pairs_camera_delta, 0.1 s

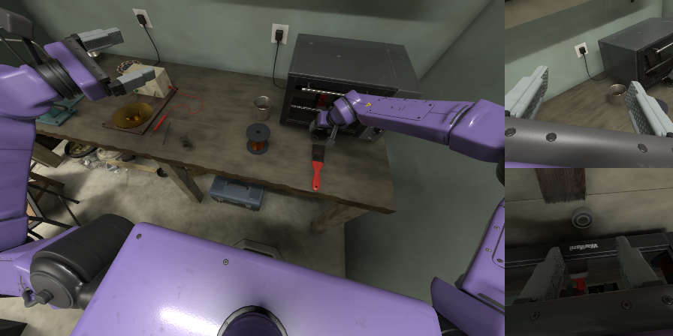R 280 -161 690, 0 5 100, -100 -10 1, 64. L -263 -248 369, 65 -62 44, 66 75 6, 94. Camera 1338, 0 -51 -86

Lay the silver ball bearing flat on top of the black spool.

R: position x=+1 y=+0 z=+5 rotation rx=+0.9 ry=+1.4 rz=-2.3 | L: position x=+0 y=+0 z=+0
